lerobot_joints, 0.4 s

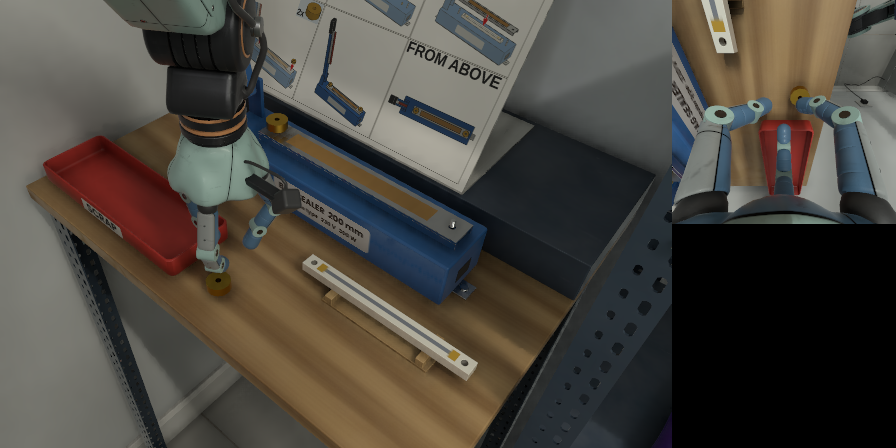R joints -9 20 107 -1 44 -116, 443 77 55, 0 1 -100, -60 80 1, 32, tips 0 -24 147, 21 12 147, -21 12 147. Torso joints 239. Base. Camera 48 -141 517, 70 17 -70, 28 -96 4
{"j1.pos": -9.3, "j2.pos": 20.1, "j3.pos": 106.9, "j4.pos": -1.4, "j5.pos": 43.7, "j6.pos": -116.4, "grip.pos": 23, "thumb_x.pos": 0.0, "thumb_y.pos": -24.2, "thumb_z.pos": 146.7, "index_x.pos": 21.1, "index_y.pos": 12.3, "index_z.pos": 146.8, "middle_x.pos": -20.9, "middle_y.pos": 11.9, "middle_z.pos": 146.6, "t1.pos": 239.5, "forward.pos": 0.0, "left.pos": 0.0, "turn_left.pos": 0.0}

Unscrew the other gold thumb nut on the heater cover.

{"j1.pos": -7.2, "j2.pos": 22.0, "j3.pos": 97.3, "j4.pos": 0.7, "j5.pos": 50.7, "j6.pos": -73.0, "grip.pos": 23, "thumb_x.pos": 0.0, "thumb_y.pos": -24.8, "thumb_z.pos": 146.8, "index_x.pos": 21.3, "index_y.pos": 11.9, "index_z.pos": 146.8, "middle_x.pos": -20.8, "middle_y.pos": 11.7, "middle_z.pos": 146.7, "t1.pos": 239.4, "forward.pos": -0.2, "left.pos": 0.0, "turn_left.pos": 0.0}
